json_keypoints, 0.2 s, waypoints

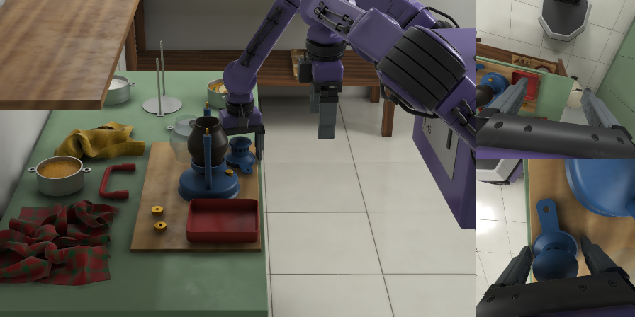R 466 -441 24, 0 0 -100, 98 20 0, 85. L 343 -18 332, 0 0 -100, 0 100 0, 94. Base. Camera 569 1257 972, -5 -87 -49, -100 6 0
{"right": {"points": [465.9, -441.1, 143.6, 414.2, -451.2, 23.6, 517.4, -430.4, 23.6]}, "left": {"points": [343.4, -18.1, 451.6, 343.4, 38.8, 331.6, 343.5, -75.2, 331.6]}, "base": [0.0, 0.0, 0.000]}

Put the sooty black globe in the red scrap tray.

{"right": {"points": [466.0, -441.2, 157.4, 414.4, -451.4, 37.4, 517.5, -430.5, 37.4]}, "left": {"points": [343.1, -18.0, 451.5, 343.1, 39.0, 331.5, 343.2, -75.0, 331.6]}, "base": [-0.2, 0.0, 0.000]}
